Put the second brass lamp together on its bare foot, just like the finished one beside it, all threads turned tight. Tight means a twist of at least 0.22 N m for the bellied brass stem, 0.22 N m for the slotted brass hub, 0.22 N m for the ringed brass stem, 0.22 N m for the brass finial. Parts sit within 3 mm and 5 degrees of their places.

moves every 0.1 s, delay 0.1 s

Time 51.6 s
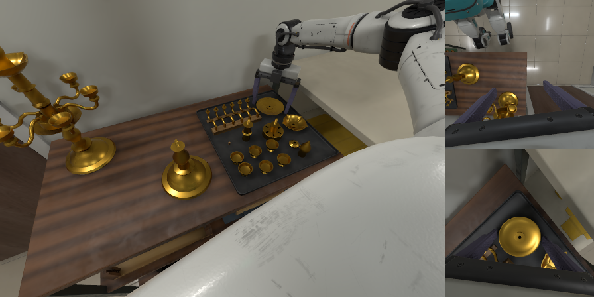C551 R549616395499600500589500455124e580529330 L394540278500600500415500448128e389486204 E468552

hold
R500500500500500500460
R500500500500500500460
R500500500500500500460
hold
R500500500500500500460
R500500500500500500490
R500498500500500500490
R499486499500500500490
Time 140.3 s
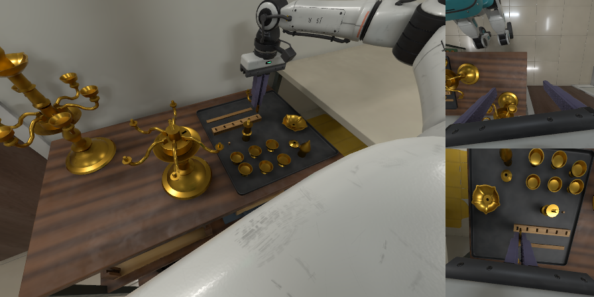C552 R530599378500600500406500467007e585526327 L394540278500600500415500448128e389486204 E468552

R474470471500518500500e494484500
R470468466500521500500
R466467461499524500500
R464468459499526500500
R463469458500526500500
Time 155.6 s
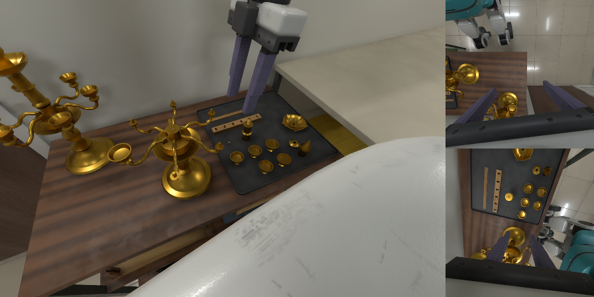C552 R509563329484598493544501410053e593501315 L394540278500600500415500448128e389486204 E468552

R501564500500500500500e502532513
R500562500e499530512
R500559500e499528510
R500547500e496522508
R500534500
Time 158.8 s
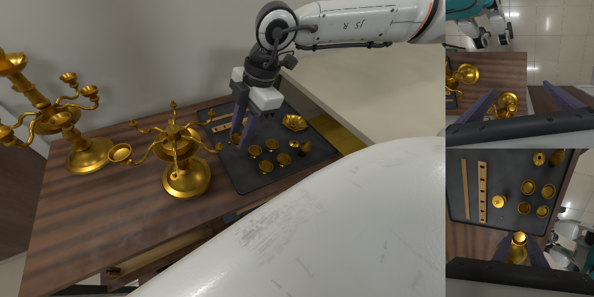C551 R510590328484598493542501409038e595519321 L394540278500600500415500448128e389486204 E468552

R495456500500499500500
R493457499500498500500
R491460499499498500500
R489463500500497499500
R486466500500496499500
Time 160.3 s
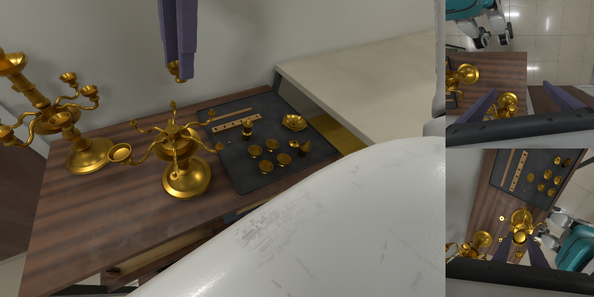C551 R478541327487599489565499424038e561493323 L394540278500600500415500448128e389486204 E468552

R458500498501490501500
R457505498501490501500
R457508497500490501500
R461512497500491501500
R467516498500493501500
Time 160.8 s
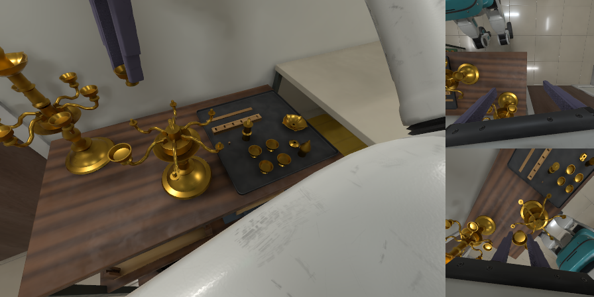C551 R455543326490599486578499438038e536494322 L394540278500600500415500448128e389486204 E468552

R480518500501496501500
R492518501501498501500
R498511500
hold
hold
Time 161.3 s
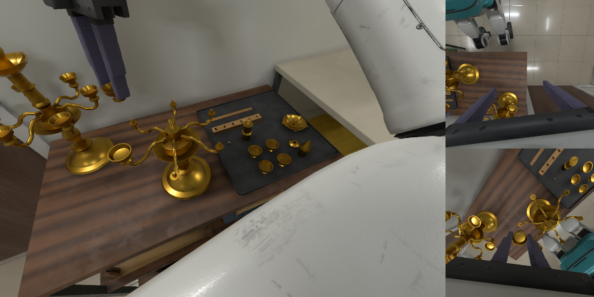C552 R447551325490598486582500442038e527498321 L394540278500600500415500448128e389486204 E468552

hold
R501514501
R501527501
R501526501
R500517500
R500513500500500501500
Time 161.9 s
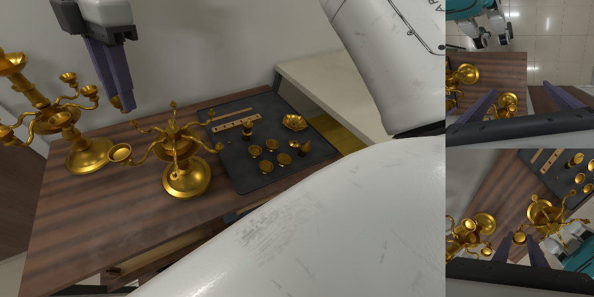C552 R447559326490598486582500442038e528502323 L394540278500600500415500448128e389486204 E468552

R500512500
R500508500
R500504500
R500503500
R500503500
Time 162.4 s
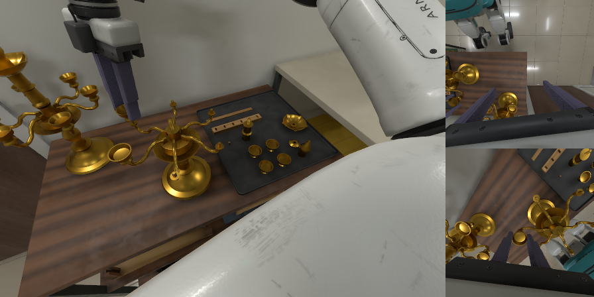C551 R447565326489598486582501442038e529504325 L394540278500600500415500448128e389486204 E468552

R500502500
hold
hold
R500504500
R500507500500500500515
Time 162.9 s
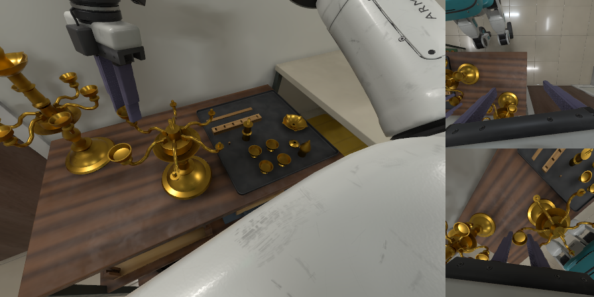C551 R447566326489598486582501442038e529504325 L394540278500600500415500448128e389486204 E468552

R500505500
hold
hold
hold
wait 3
R501484500
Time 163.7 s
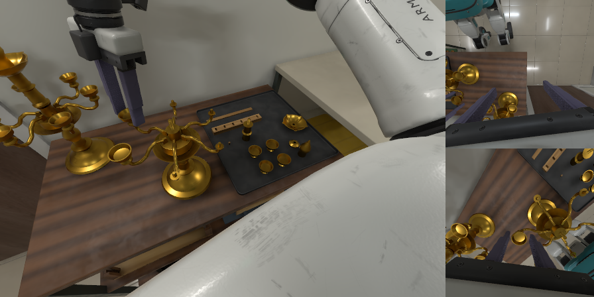C551 R447568326489598486582501442053e529505325 L394540278500600500415500448128e389486204 E468552

R502467500
R503460500
R505462500
R507465501500499499500e501483491
R510468501
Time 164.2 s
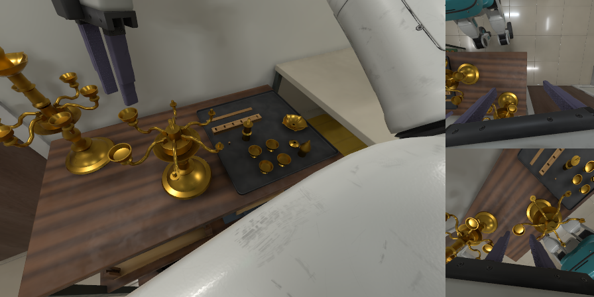C551 R449552326489598486582501442053e529499323 L394540278500600500415500448128e389486204 E468552

R514472502501499499500
R517475503501499500500
R519479503501498500500
R522484503501498499500
R524489503502498499500
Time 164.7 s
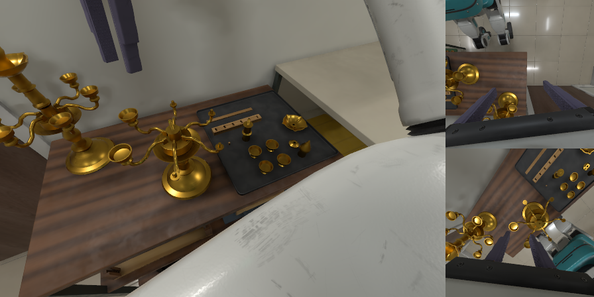C551 R457537327490599487583501445053e534492320 L394540278500600500415500448128e389486204 E468552

R527493503502498499500
R530498504502497499500
R531503505501497498500
R533508505501497498500
R534512504502497498500
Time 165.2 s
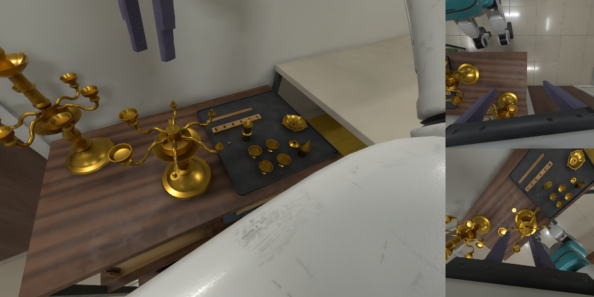C551 R470534329492599490585502448053e547491322 L394540278500600500415500448128e389486204 E468552

R535516504502497499500
R535520505502497499500
R535525505501497498500
R535528505501497498500
R535531505502497498500e534516499
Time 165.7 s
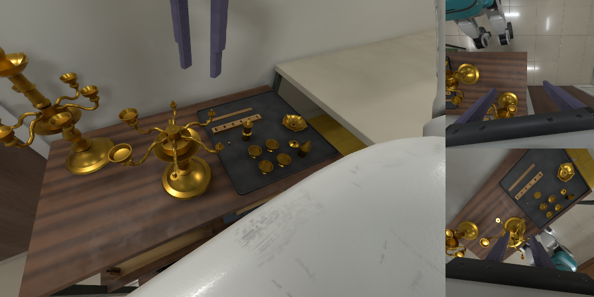C551 R491544331494600494589502454053e566497324 L394540278500600500415500448128e389486204 E468552

R534534505502497498500e533517498
R532535504501497498500e530520498
R530537504501498498500e529521497
R528539504501498499500
R526540503501498499500
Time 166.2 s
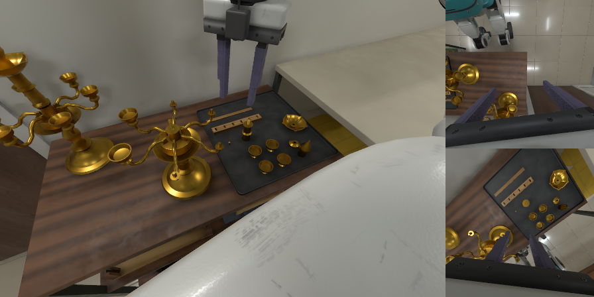C551 R509563333498600497591501458053e584508323 L394540278500600500415500448128e389486204 E468552

R523541503501498499500
R520540503501498499500
R517540502501498499500
R514541502501499499500
R511540501
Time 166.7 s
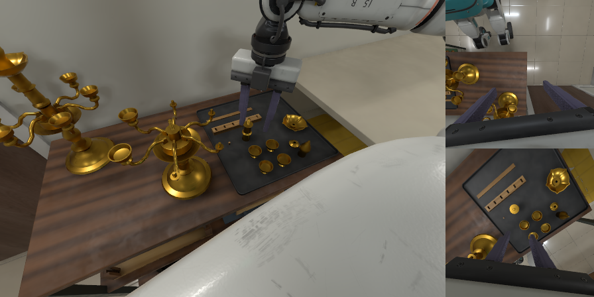C551 R522586335499600499592500462053e596520320 L394540278500600500415500448128e389486204 E468552

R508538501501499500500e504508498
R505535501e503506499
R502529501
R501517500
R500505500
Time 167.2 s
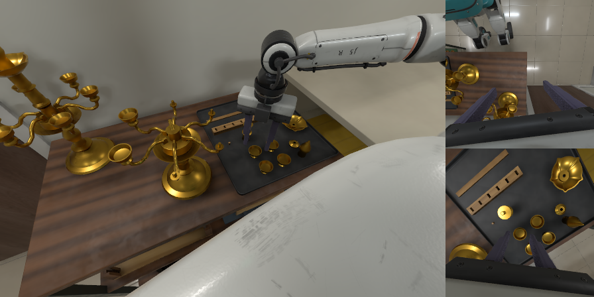C551 R525606335500600499593500463053e598525320 L394540278500600500415500448128e389486204 E468552

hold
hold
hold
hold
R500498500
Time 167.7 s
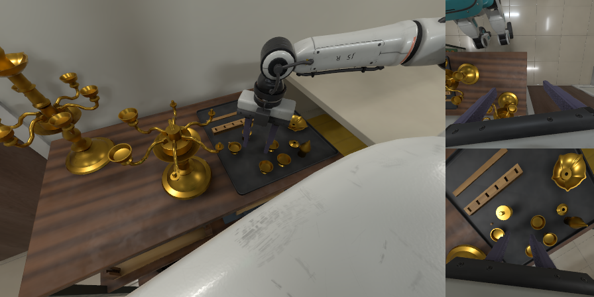C551 R525607335499600500593500463053e598526320 L394540278500600500415500448128e389486204 E468552

R499491501500497500500
R497483501500492500500
R491479502500479500500
R486479503500465499500
R483482504500455500500
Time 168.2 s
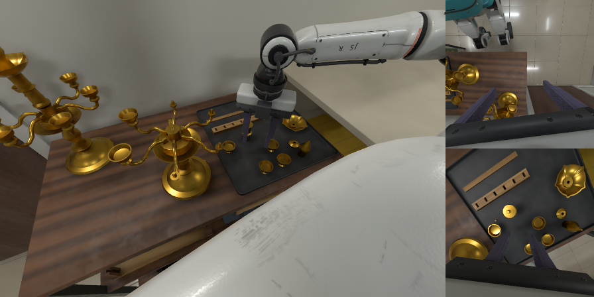C551 R524601336499600500598501478053e597524320 L394540278500600500415500448128e389486204 E468552

R482486504500450500500e484490508
R483492503500451500500
R483496503500456500500
R486503503500462500500
R488509503500468500500
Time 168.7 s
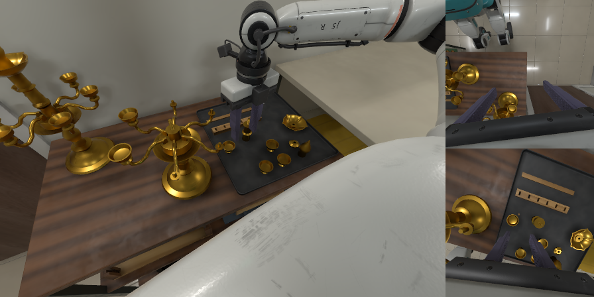C551 R514594338500600500579500561053e588520325 L394540278500600500415500448128e389486204 E468552

R491515502500475500500
R493520501500482501500
R496524501500489501500e495505503
R498524501500495500500
R499515500
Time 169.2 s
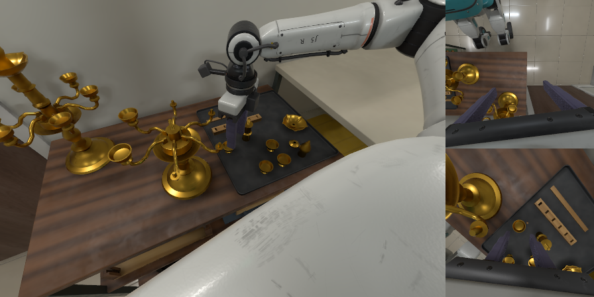C551 R510602339500600499548500588053e583523328 L394540278500600500415500448128e389486204 E468552

hold
R500500500501500501500
R500500500
R500500500500500500500
R500497500
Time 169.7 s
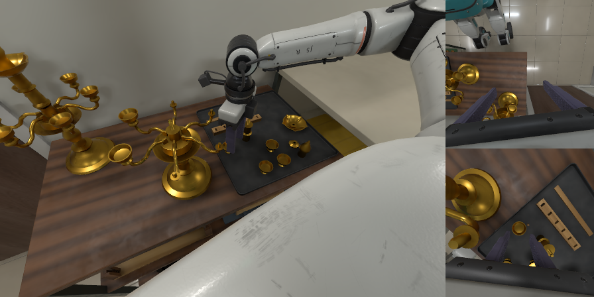C551 R509607339500600500545500589053e582524328 L394541278500600500415500448128e389486204 E468552

R500482500
R500464500
R500448500
R500439500e502477494
R500435500499502500500
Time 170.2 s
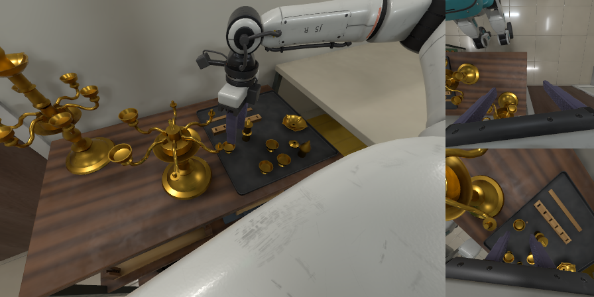C551 R509593339500600500545500589053e583520327 L394541278500600500415500448128e389486204 E468552

R499436500499507500500
R498447500498519500500
R497460500497533501500
R496477501496544501500e497487496
R495490501494551501500e499491497
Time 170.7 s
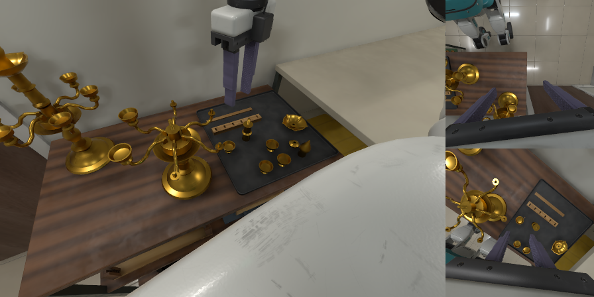C551 R509562339498600498569503573053e582509324 L394540278500600500415500448128e389486204 E468552

R494497501493554500500e500494498
R494500501493555500500e501496498
R495504501493554499500e501497498
R495510501492552498500
R496525501493544498500
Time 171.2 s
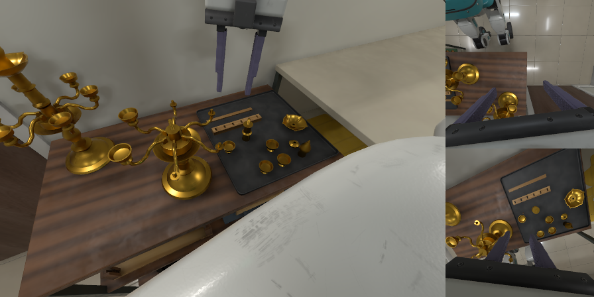C551 R506560339491599490598507480053e582505323 L394540278500600500415500448128e389486204 E468552

R497542501495533498500
R498555501497518499500
R500562500499507500500
R501564499e500519506
R500560500500500500500e497516506
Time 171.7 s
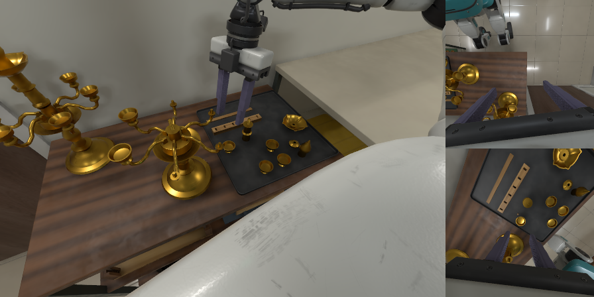C551 R504584340488598487575500434053e584513325 L394540278500600500415500448128e389486204 E468552

R500549500e495515506
R500535500e497512504
R500518500e498506502
hold
hold
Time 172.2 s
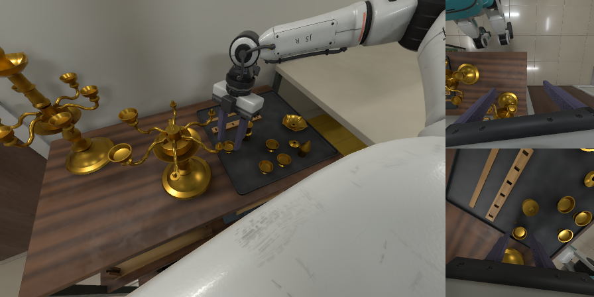C552 R504607339488598487575500434053e582520328 L394540278500600500415500448128e389486204 E468552

hold
hold
R500508500
R500516500
R500516500
R500511500
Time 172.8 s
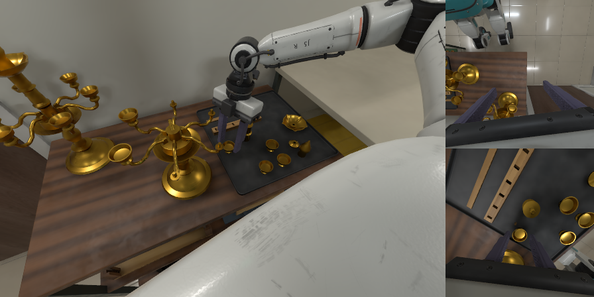C551 R505611339488598487575500434053e581521328 L394540278500600500415500448128e389486204 E468552

R500506500
hold
hold
hold
R500500500500499500460
R500500500500499500460
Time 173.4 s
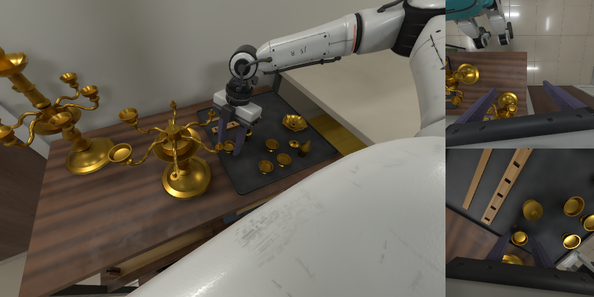C551 R504614339488598487575500434053e580522329 L394540278500600500415500448128e389486204 E468552

R500500500500500500460
hold
R500500500500500500460
R500500500500500500490
R500492500500500500490
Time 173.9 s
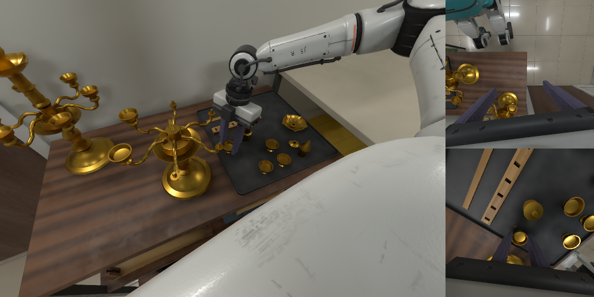C551 R504614340488598487575500434039e580522329 L394540278500600500415500448128e389486204 E468552

R500478500500500500490
R500468500
R500466500
R500466500
R500465500e504486495
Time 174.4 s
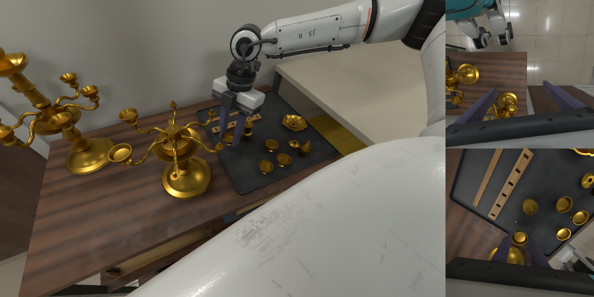C551 R504604340488598487575501434039e583519327 L394540278500600500415500448128e389486204 E468552

R500462499e502485495
R499457498e501485495
R498454497500499500500e499483495
R497453496
R496453493500498500500
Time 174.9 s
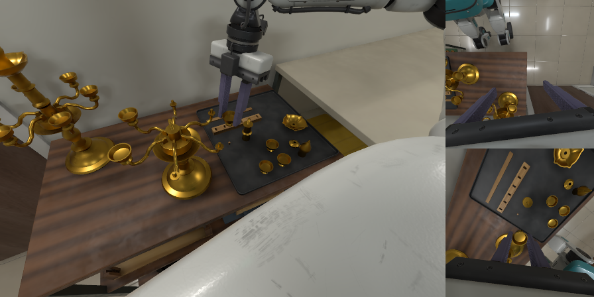C552 R504580339488598487576501435039e584511324 L394540278500600500415500448128e389486204 E468552

R496454491499497500500
R494455490499497500500
R493456488500496499500
R492458485500495499500
R491460483500495500500
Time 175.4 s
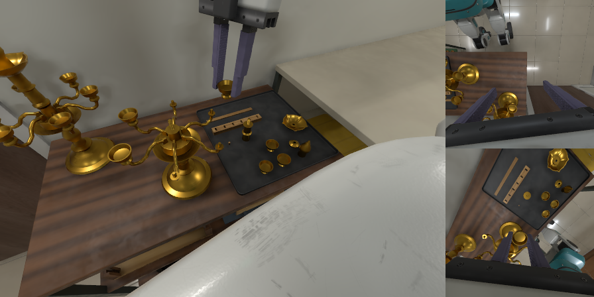C552 R501554334489598486579500439039e580501322 L394540278500600500415500448128e389486204 E468552

R490463482500495500500e487480493
R489465480500494500500
R488467478500493500500
R487470476500493500500
R487474475500493500500
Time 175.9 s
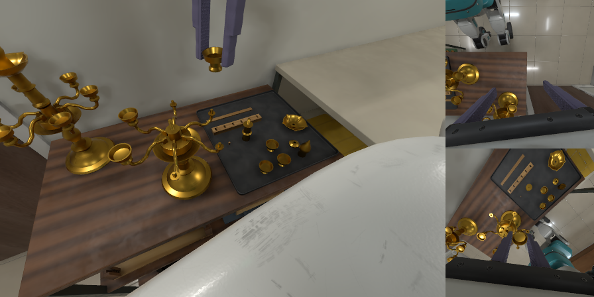C551 R496534323491599486585500448039e572491319 L394540278500600500415500448128e389486204 E468552

R486478474500492500500
R486483474499492500500
R486487473499492500500
R486493473500492500500
R486498474500492501500
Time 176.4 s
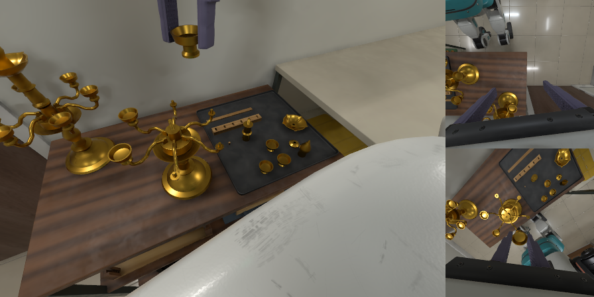C551 R488523309494599484592500461039e562484316 L394540278500600500415500448128e389486204 E468552

R487504476499493501500
R488510478499493500500
R489515480499494500500e491498499
R491520482500495500500
R493524485500496501500
